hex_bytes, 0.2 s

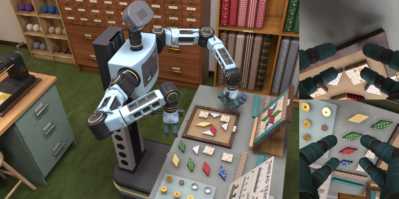R 4 987 944, 0 100 0, 12 0 99, 30, tips 19 -23 131, 19 23 131, -19 23 131, -19 -23 131. L 343 1198 1309, 0 100 -1, 67 0 -74, 29, tips 19 22 109, 19 -22 109, -19 -23 109, -19 23 109. Base. Camera 1250, -6 64 76, 100 10 0

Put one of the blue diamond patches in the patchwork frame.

800800800800800800BAE800800800800800800800800800800800800A417F77FD8047FE51ABE6800800800800800800800800800800800800800800800
